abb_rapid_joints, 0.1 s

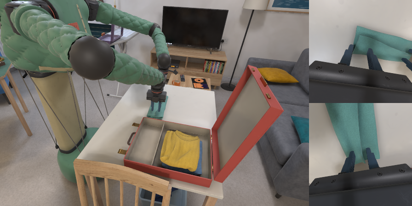R joints 89 34 -121 111 76 -62 -10, 649 -92 40, 0 0 -100, 100 3 0, 31. L joints 66 43 -89 114 69 -76 76, 645 100 65, 0 -13 -99, 6 -99 13, 38. Torso joints 756. Base. Camera 815 -924 668, -17 81 -57, 97 23 3
T_ROB_R: MoveAbsJ [89.2,33.7,-120.6,111.5,76.3,-61.7,-10.1], vmax, fine, tool0;
T_ROB_R: g_MoveTo 30.6;
T_ROB_L: MoveAbsJ [65.7,43.2,-89.3,114.5,68.6,-75.9,76.0], vmax, fine, tool0;
T_ROB_L: g_MoveTo 37.6;
Set_torso [756.0];
Set_base [0.0,0.0,0.0];

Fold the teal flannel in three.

T_ROB_R: MoveAbsJ [88.5,33.5,-120.8,111.0,75.7,-61.3,-10.0], vmax, fine, tool0;
